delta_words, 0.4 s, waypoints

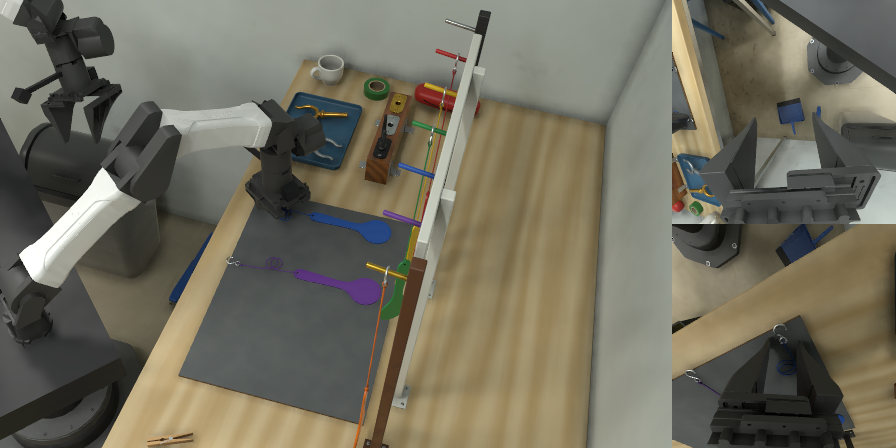R -99 1062 911, 1 100 0, 75 -1 66, 36. L -470 970 983, 20 92 -33, -92 30 27, 75. Camera 1080, 3 78 63, 100 -4 0

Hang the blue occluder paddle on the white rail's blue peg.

R left 2 near 1 tipaway 0 close 36 L right 0
